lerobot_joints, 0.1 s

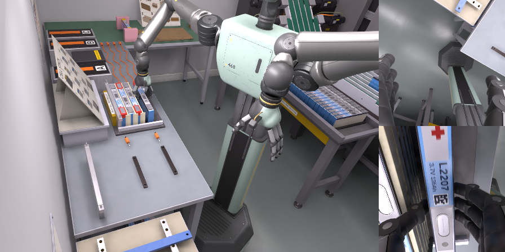R joints 71 112 -119 111 -46 -8 -72, 149 -579 95, -3 1 -100, -91 42 3, 29, tips 0 -24 145, 23 23 147, 0 22 147, -23 22 147. L joints 151 44 -131 125 -72 37 -109, 423 246 467, 0 0 -100, 0 -100 0, 126, tips 0 76 145, 23 -74 147, 0 -74 147, -23 -74 147. Torso joints 925. Base. Camera 1116 483 1039, -64 -46 -62, -66 75 12
{"right_j1.pos": 71.1, "right_j2.pos": 112.5, "right_j3.pos": -118.9, "right_j4.pos": 111.3, "right_j5.pos": -45.6, "right_j6.pos": -8.1, "right_j7.pos": -71.7, "right_grip.pos": 23, "right_thumb_x.pos": 0.0, "right_thumb_y.pos": -24.3, "right_thumb_z.pos": 144.9, "right_index_x.pos": 23.0, "right_index_y.pos": 22.6, "right_index_z.pos": 147.0, "right_middle_x.pos": 0.0, "right_middle_y.pos": 22.5, "right_middle_z.pos": 147.4, "right_ring_x.pos": -23.0, "right_ring_y.pos": 22.5, "right_ring_z.pos": 146.7, "left_j1.pos": 151.0, "left_j2.pos": 43.8, "left_j3.pos": -131.4, "left_j4.pos": 124.7, "left_j5.pos": -72.0, "left_j6.pos": 36.5, "left_j7.pos": -109.0, "left_grip.pos": 100, "left_thumb_x.pos": 0.0, "left_thumb_y.pos": 75.7, "left_thumb_z.pos": 144.9, "left_index_x.pos": 23.0, "left_index_y.pos": -74.1, "left_index_z.pos": 146.5, "left_middle_x.pos": 0.0, "left_middle_y.pos": -74.1, "left_middle_z.pos": 146.5, "left_ring_x.pos": -23.0, "left_ring_y.pos": -74.1, "left_ring_z.pos": 146.5, "t1.pos": 925.4, "forward.pos": 0.0, "left.pos": 0.0, "turn_left.pos": 0.0}

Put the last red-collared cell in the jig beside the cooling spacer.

{"right_j1.pos": 71.0, "right_j2.pos": 113.1, "right_j3.pos": -118.9, "right_j4.pos": 112.0, "right_j5.pos": -45.1, "right_j6.pos": -8.5, "right_j7.pos": -71.9, "right_grip.pos": 23, "right_thumb_x.pos": 0.0, "right_thumb_y.pos": -23.2, "right_thumb_z.pos": 144.4, "right_index_x.pos": 23.0, "right_index_y.pos": 23.4, "right_index_z.pos": 146.9, "right_middle_x.pos": 0.0, "right_middle_y.pos": 23.3, "right_middle_z.pos": 147.3, "right_ring_x.pos": -23.0, "right_ring_y.pos": 23.3, "right_ring_z.pos": 146.7, "left_j1.pos": 151.0, "left_j2.pos": 43.8, "left_j3.pos": -131.4, "left_j4.pos": 124.7, "left_j5.pos": -72.0, "left_j6.pos": 36.6, "left_j7.pos": -109.0, "left_grip.pos": 100, "left_thumb_x.pos": 0.0, "left_thumb_y.pos": 75.8, "left_thumb_z.pos": 144.9, "left_index_x.pos": 23.0, "left_index_y.pos": -74.1, "left_index_z.pos": 146.5, "left_middle_x.pos": 0.0, "left_middle_y.pos": -74.1, "left_middle_z.pos": 146.5, "left_ring_x.pos": -23.0, "left_ring_y.pos": -74.1, "left_ring_z.pos": 146.5, "t1.pos": 925.3, "forward.pos": 0.0, "left.pos": 0.0, "turn_left.pos": 0.0}
